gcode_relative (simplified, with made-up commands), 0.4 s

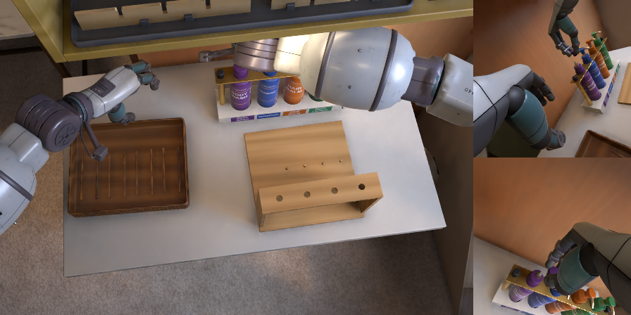R 832 -12 288, 2 -1 -100, 99 -11 2, 12, tips 21 42 153, 31 73 154, 5 77 154. L 757 236 267, 23 -21 -95, -71 63 -31, 67, tips 22 -14 153, 30 -102 155, 6 -102 154. Base. Camera 263 77 1195, 33 -4 -94, -13 -99 0

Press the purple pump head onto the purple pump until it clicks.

T1 G91 G1 X4.8 Y8.3 Z-2.1 A0.2 B0.0 C0.6 S0.0
T1 M100 (thumb) -1.4 -8.5 4.5
T1 M100 (index) -0.4 4.8 3.1
T1 M100 (middle) -0.1 2.6 1.4
